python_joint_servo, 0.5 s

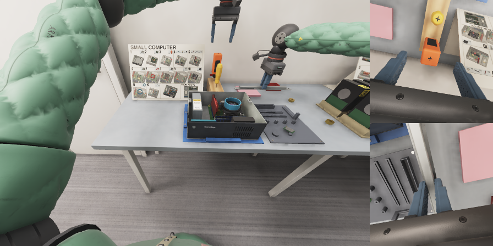R joints 118 49 -113 97 -72 86 -52, 806 -303 108, -1 0 -100, 99 12 -1, 13. L joints 118 10 -102 61 117 -97 57, 901 -62 292, 0 0 -100, -11 99 0, 80. Torso joints 447. Base. Camera 146 9 393, 74 11 -67, 15 -99 0
right.servo_j([2.061, 0.847, -1.973, 1.699, -1.261, 1.509, -0.909])
right.gripper.move(0.013)
left.servo_j([2.063, 0.175, -1.774, 1.072, 2.047, -1.698, 0.987])
left.gripper.move(0.080)
torso.move(0.447)
base.move(0.000, 0.000, 0.000)

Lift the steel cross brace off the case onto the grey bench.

right.servo_j([1.972, 0.867, -2.012, 1.654, -1.333, 1.421, -0.975])
right.gripper.move(0.000)
left.servo_j([2.064, 0.177, -1.774, 1.073, 2.048, -1.699, 0.987])
